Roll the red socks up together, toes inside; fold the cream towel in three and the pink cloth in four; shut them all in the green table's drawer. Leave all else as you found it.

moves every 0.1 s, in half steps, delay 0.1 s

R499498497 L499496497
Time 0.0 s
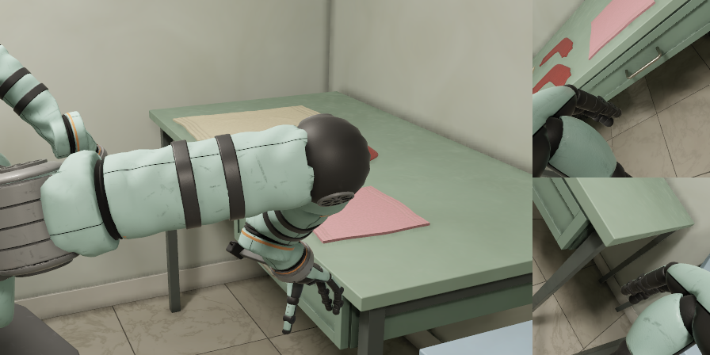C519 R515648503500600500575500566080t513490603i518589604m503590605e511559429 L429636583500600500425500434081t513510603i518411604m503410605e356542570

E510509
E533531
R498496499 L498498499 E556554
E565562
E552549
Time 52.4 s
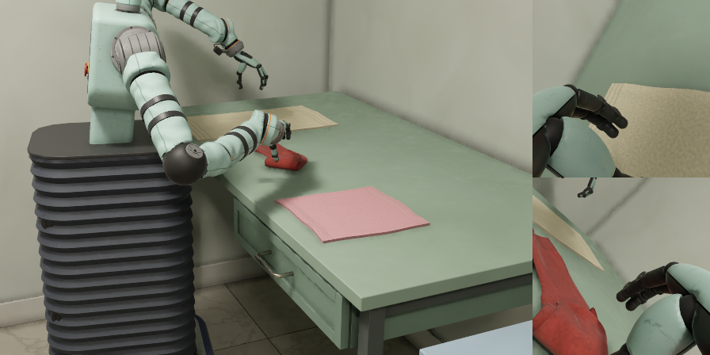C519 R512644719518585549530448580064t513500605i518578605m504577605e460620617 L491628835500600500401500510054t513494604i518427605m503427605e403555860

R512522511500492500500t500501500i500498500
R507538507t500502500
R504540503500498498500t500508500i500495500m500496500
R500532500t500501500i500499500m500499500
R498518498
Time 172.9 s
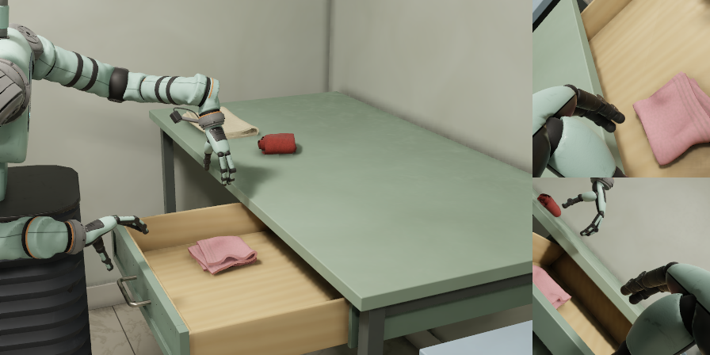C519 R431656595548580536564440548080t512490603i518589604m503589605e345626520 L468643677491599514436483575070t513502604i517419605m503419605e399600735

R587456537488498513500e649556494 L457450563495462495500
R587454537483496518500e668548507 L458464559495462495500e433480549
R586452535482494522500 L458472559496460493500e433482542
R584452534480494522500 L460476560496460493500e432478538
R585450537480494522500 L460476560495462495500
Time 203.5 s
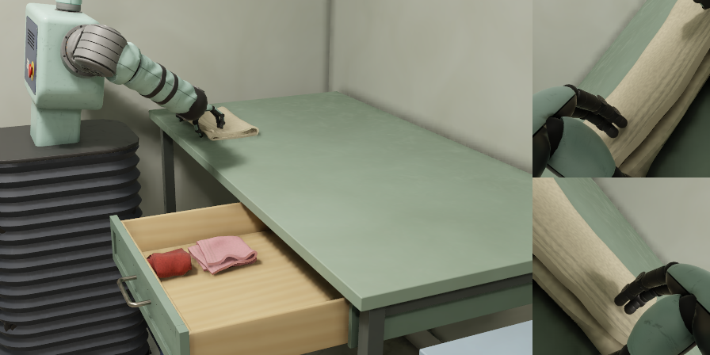C519 R458656804526595514584470545050t513509604i518570605m504574605e451613716 L439656848529596502405529492054t512493604i517427605m503427605e335597850

Rm500498500
R501498498t500505500i500495500m500495500 Lt501495500i500504500m500505500
R499500497m500495500e502492505 L499502497i500504500
R501500498m500495500e506486507 L501502498i501504500m500505500
R502500501t500504500i500495500m500495500e505486509 L503502499t500495500i501505500m500505500
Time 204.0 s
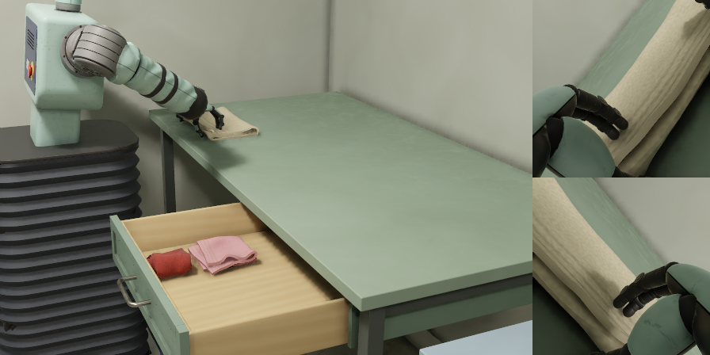C519 R458656804526595514584470546042t513512604i518566605m504568605e452611717 L439656848529596502405529492047t513490604i517430605m503432605e335597850

R504500502t500504500i500495500m500495500e503488508 L504502500i500505500m500505500
R504500500m500495500 L504502500t500496500i500505500m500505500
R506500500t500503500i500496500m500495500 L506502500t500496500i500505500m500505500
R506500500t500503500i500496500m500495500e503490508 L507502499t500496500i500505500m500505500
R504500502t500503500m500495500e505484509 L507502499i500506500m500505500
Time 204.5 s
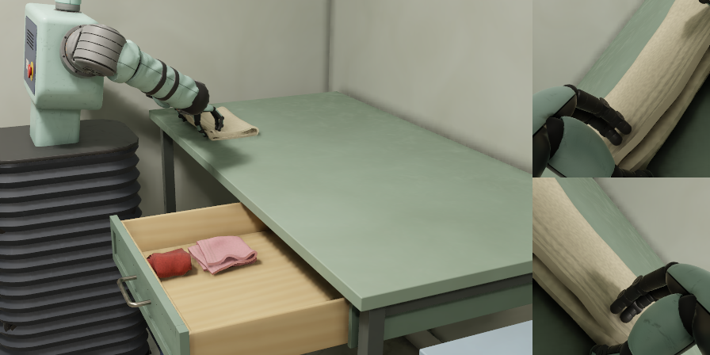C519 R459657805526595514584470546030t513517604i518560605m504561605e453609718 L440657849529596502405529492034t513485604i518438605m503439605e337598851

R506500502t500503500i500497500m500495500e503484508 L504502500t500497501i500506500m500505500
R506500500t500503501i500497501m500495500e501488507 L504502500t500497501i500506500m500505500
R504502500t500503501i500497501m500495500e500494504 L505502498t500497501i500506500m500505500
R504502500t500504500i500496500m500494500 L507504499t500495500i500506500m500506500
R508502501t500506500i500493500m500494500 L507506499t500494500i500507500m500506500
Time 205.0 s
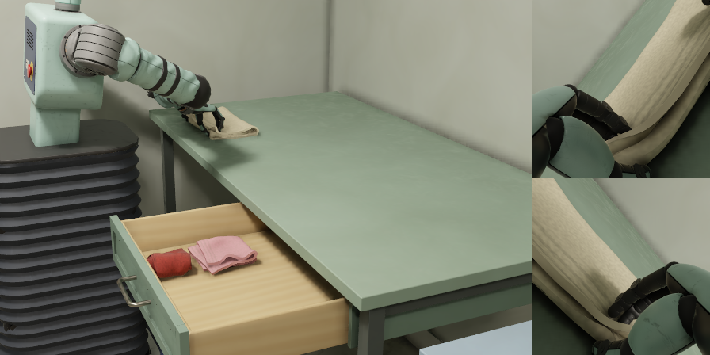C519 R460657805526595514584470546021t513521605i518556606m504555606e454606719 L442657849529596502405529492023t513480605i518446606m503445606e338598851

R509504504m500494499 L506506500t500494500i500507500m500506500
R509502504t500506499i500493499m500493499e501490509 L508504501t500495499i500508499m500506499
R508502501t500506499i500492499m500494499e501488507 L509504499t499495500i500508499m500507499
R506502500t500507499m500494499e500494504 Lt499499500i500508499
R504490500499500502500t500501500i500494500m500494500e505488504 L503492499501500503500i500507499m500506500
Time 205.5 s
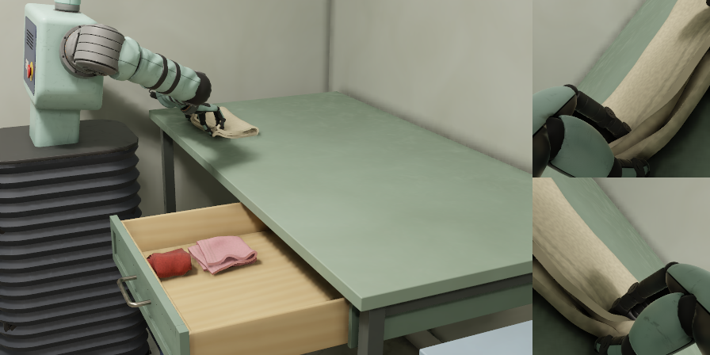C519 R462657806526595514584470546011t512525605i518549606m504548606e454604720 L444657849529596502405530492012t514477605i518453606m503452606e339599851

R504470500497500507500e513474505 L505472498499500508500t499495499i500504499m500502499
R504446500494500510500i499498499m500493499e518466503 L508448497499500513500t499488497i499507497m500504498
R502424496493500512500i499500499m500492499e519462501 L505424493498500514500t500481495i498510496m501505497
R496414494495500513500t501511498i499493498m500496498e517462501 L496414490499500513500t501479493i498512495m501506497
R490412494495502511500t502518495i499490496m500495496e514462504 L489412489500500511500
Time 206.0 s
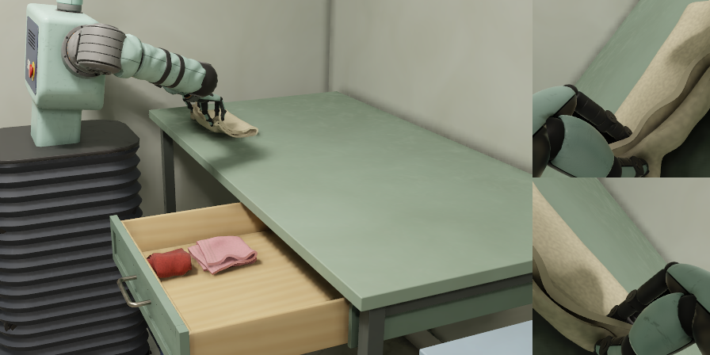C519 R463645807518598510586479547008t512522605i517543606m504542607e459595720 L445645848520598501402520491006t513475605i517457606m504455605e343584855

R486414492494500508500t503524493i499487494m500493495 L487414490500502511500
R486416492494500508500t503522493 L486414492498500510500
R488426493494500508500 L488424493498500510500
R490442494 L490442494i502513495m500505498
R493464495499500502500 L493462495500500504500t502481494
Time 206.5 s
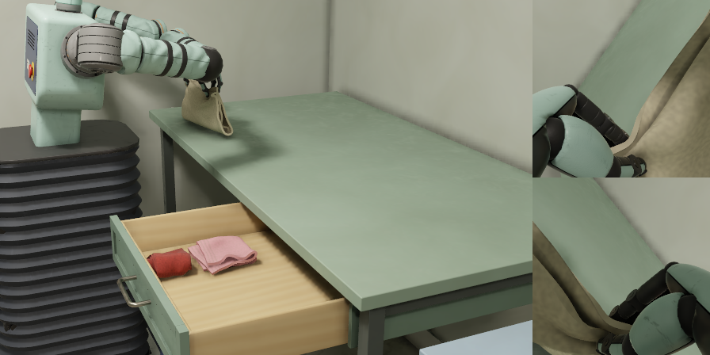C519 R460623805510599505587489547004t511525605i517542605m502543606e462587721 L442624847511599501401511492005t512474605i514457605m504456605e342566855

R497484497499500502500 L495480496
R499494497 Lt502480493m500505497
hold
hold
Lm500505498
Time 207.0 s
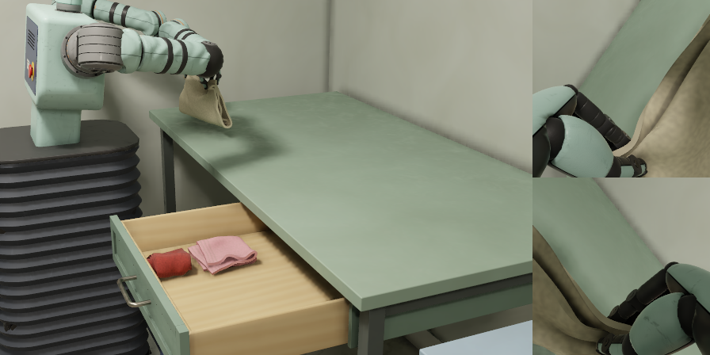C519 R459620805509599505587490547004t511525605i517542605m502543606e462586721 L441621846510600501401510491005t512475605i514458605m504457605e342564855

hold
R498498495
hold
R500496496
hold
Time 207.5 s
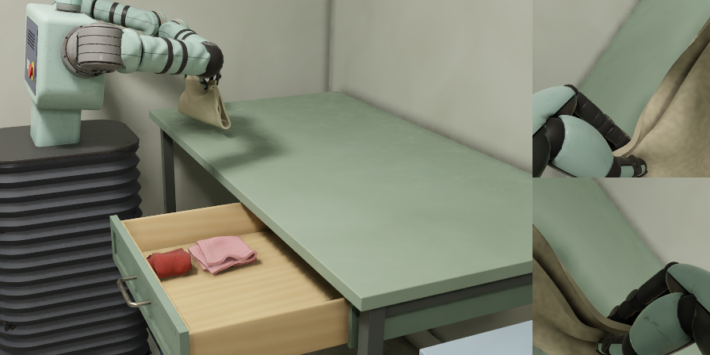C519 R459620805509599505587490547004t511525605i517542605m502543606e462586721 L441621846510600501401510492005t512475605i514458605m503457605e342564855

hold
hold
hold
hold
hold
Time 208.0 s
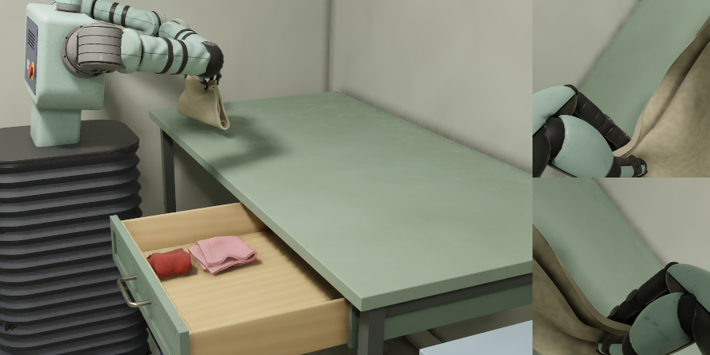C519 R459620805509599505587490547004t511525605i517542605m502543606e462586721 L441621846510600501401510492005t512475605i514458605m503457605e342564855

hold
hold
hold
hold
B494496498
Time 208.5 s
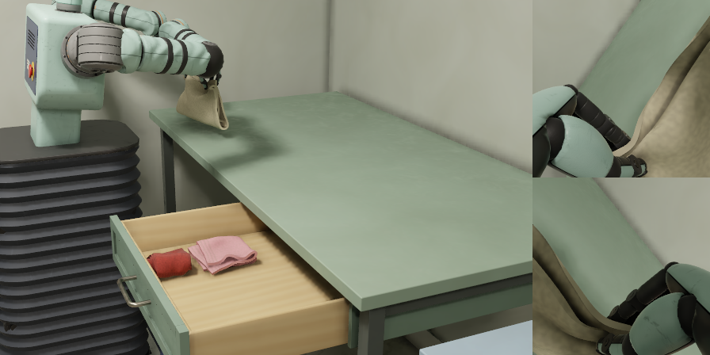C519 R459620805509599505587490547004t511525605i517542605m502543606e462586721 L441621846510600501401510492005t512475605i514458605m503457605e342564855

B483488494
B472480489
B463473485
B456469483
B452467482
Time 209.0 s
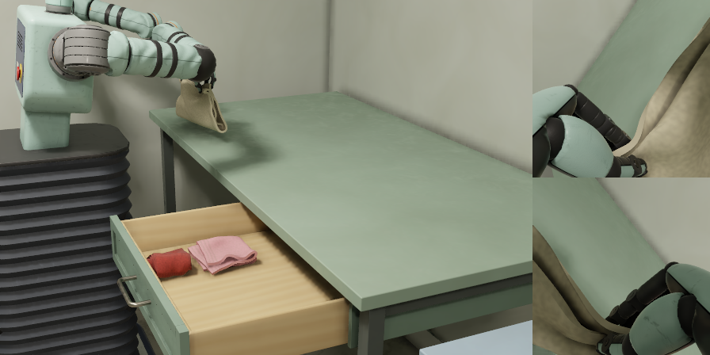C519 R453620787509599505589490544004t511525605i517542605m502543606e451586699 L437620829510600500401510495005t512475605i514458605m503457605e337563839

B453467483
B457470484
R501500503 B464475486
B473481490
B485489494
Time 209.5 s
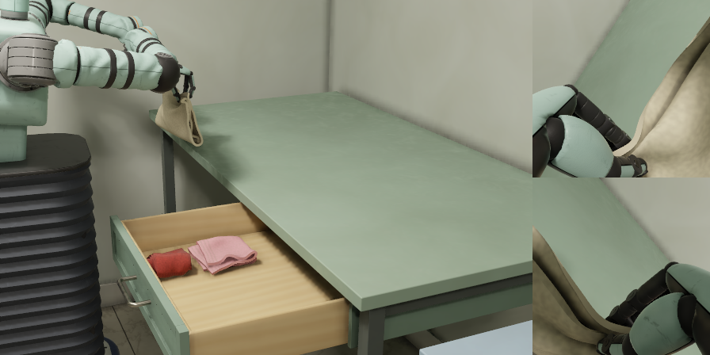C519 R441620758510599504592489539004t511525605i517541605m502543606e435586674 L427620801510599500401510501005t513475605i514458605m503457605e330565819

B496493496
B503488493
B507476485
B511462477
B513452471
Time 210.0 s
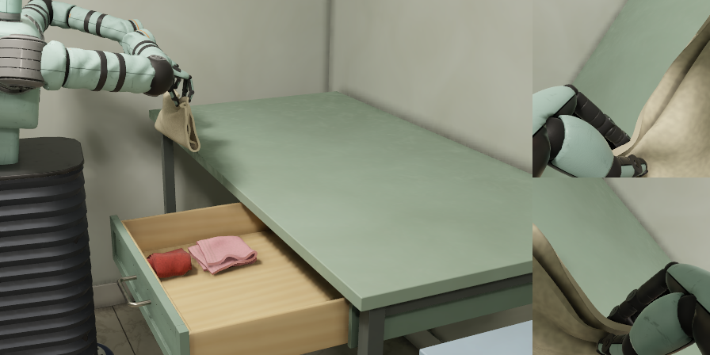C519 R444621750510599503593490536004t511525605i517541605m502543606e437586665 L432622794510599499401510504005t513475605i514458605m503457605e335565813

B514446468
B515444466
B514446467
B512452471
B510461477
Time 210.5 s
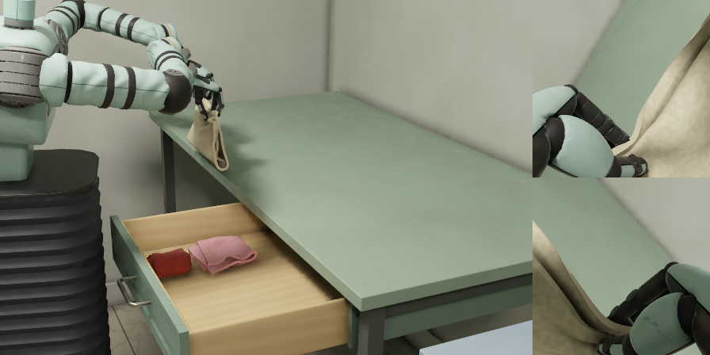C519 R469621704510599503597490523004t510525605i517541605m502543606e450586621 L462621749510600499402510517005t513475605i514458605m503457605e370564782

B507474484
B504487492
hold
hold
hold
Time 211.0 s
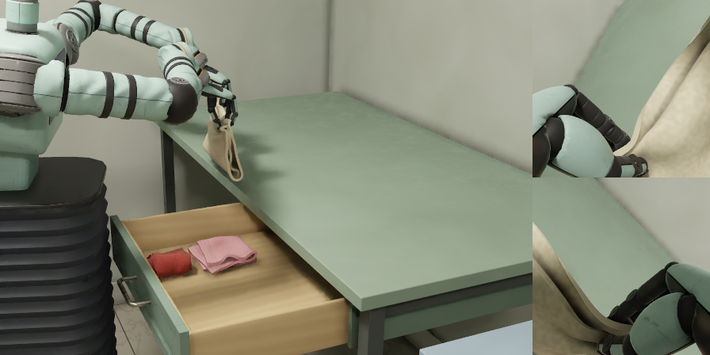C519 R475620691510599502598490520004t510525605i517541605m502543606e452586611 L469620736510600498403510521005t513475605i514458605m503457605e377564774

R501498494500502500500
hold
hold
hold
R496496502
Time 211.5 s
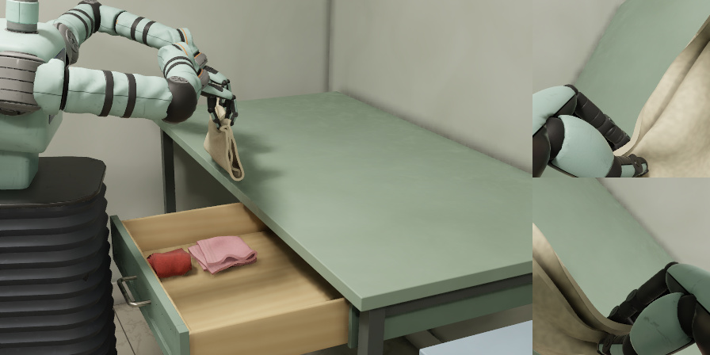C519 R475621691510599502598490519004t510525605i517541605m502543606e452586611 L470620736510600498403510521005t513475605i514458605m503457605e377564774

hold
hold
R509498469500498500500 L505496468500498500500
R518498439500496500500 L512498437500496500500
R527500414500494502500 L519500413502494502500
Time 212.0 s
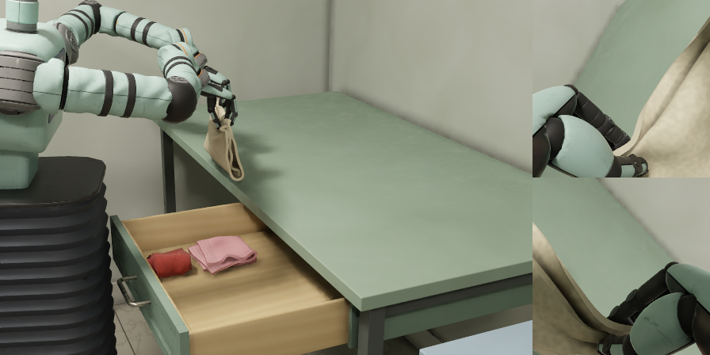C519 R476621688510599502597490520004t510525605i517541605m502543606e455587605 L470621733510600498403510520005t513475605i514458605m503457605e381570774

R534500399500494502500 L522500398502494502500
R537500395500492502500 L523498392500494500500
R535500395498492502500 L523498390500492500500
R535500395498494502500 L523500390500492500500
R535500395498494502500 L523500392500492500500
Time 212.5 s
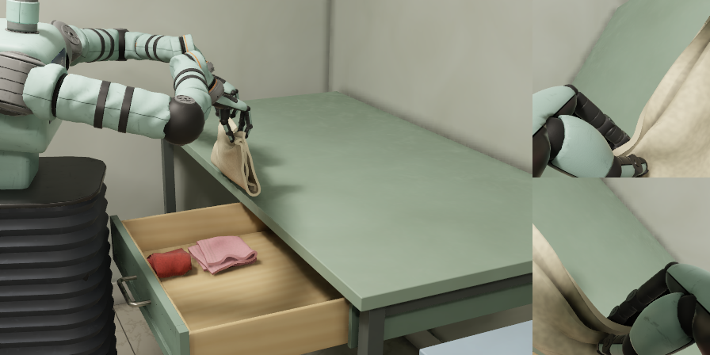C519 R485622661509600502596491527004t510525605i517541605m502543606e457590576 L477622705508600499401508513005t513475605i514458605m503457605e406588765

R535500393500492502500 L523500392500492500500
R535500393500492502500 L521500392500494502500
R535500395500492502500 L523498392500494502500
R537500395498492502500 L523498392500492500500
R534500397498494500500 L521500394500492500500
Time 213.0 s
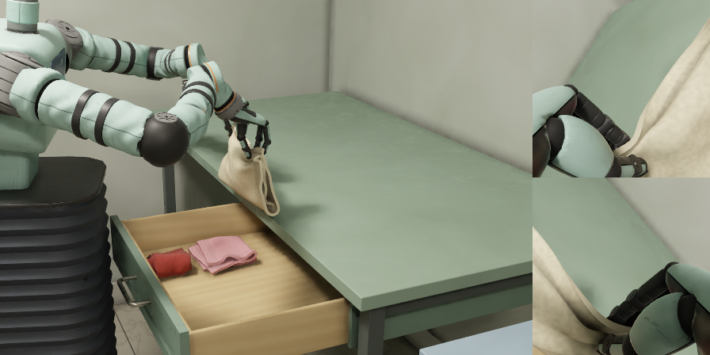C519 R495623632507600503594493534004t511525605i517541605m502543606e449590548 L484623675507600499400507506005t513475605i514458605m503457605e431594742

R534500397500494500500 L521500394500494500500
R534500397500492502500 L523500394500494500500
R534500397500492502500 L523500394500492500500
R534500397498494500500 L522500396500492500500
R536502397498494500500 L522504398498492500500
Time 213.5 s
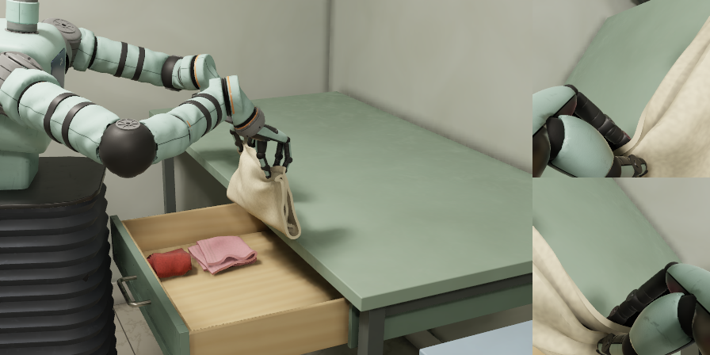C519 R505624603506600503591494540004t511525605i517541605m502543606e438586530 L491623645506600501400506499005t513475605i514458605m503457605e444594712

R534514403500492502500 L522516402498492500500
R529532412500492502500 L521534412498494502500t502479493
R522560440498496500500 L514562439498496500500i502512495
R511588471 L507588471
R503600492 L503602494
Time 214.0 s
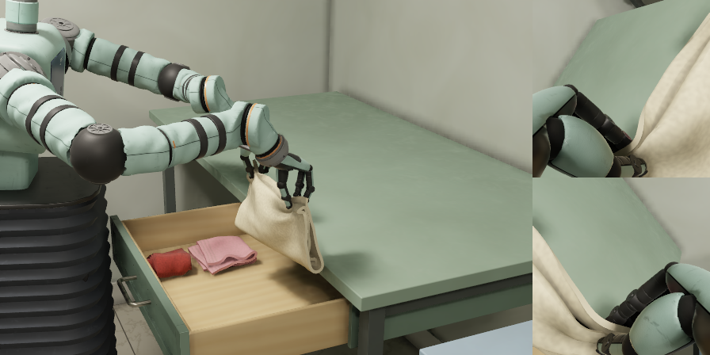C519 R514635580504600503589495545004t511525605i517541605m502543606e431590525 L496634622505600502400505493005t513475605i515458605m503457605e444597690

R496602500 L500606504e483540490
R488598499498500500500 L490602503498500502500e483536490
R478592496498500502500 L480594496498500504500
R469578491495500506500 L471580491497500508500
R459566486495500510500 L459568488499500510500
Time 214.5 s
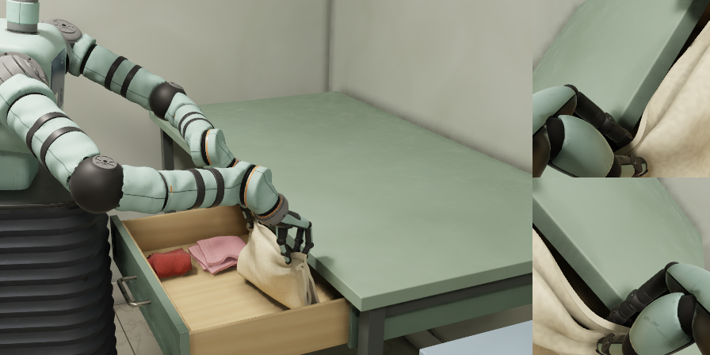C519 R511663578502600502589497546004t511525605i517541605m502543606e428603528 L493662620503600501400503493005t513474605i516458605m503457605e438608686

R453556483495500510500 L453560485499500510500
R449550483495500510500e483508492 L451552483499500512500e482520480
R451542483493500509500 L451542483499500512500e492504481
R455534484493500509500 L455536484499500512500e500490482
R455532484495500510500 L455532484499500512500e502484478
